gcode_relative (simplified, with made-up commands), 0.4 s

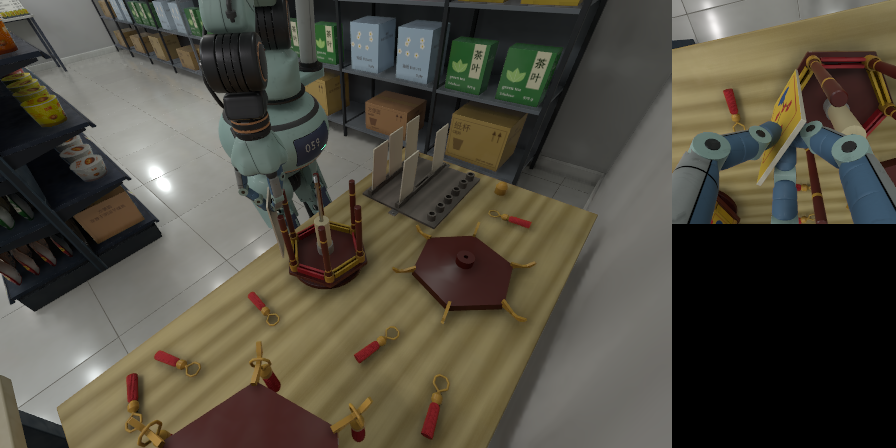R 256 -317 190, -2 -2 -100, 75 66 -3, 1, tips 0 -10 146, 7 4 146, -5 4 146. Base. Camera 649 -595 562, -47 55 -69, 81 58 -8

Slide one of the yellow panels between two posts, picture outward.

G91 G1 X-1.0 Y6.1 Z-9.5 A0.0 B0.1 C0.5 S0.0
M100 (middle) -1.0 -1.3 0.0
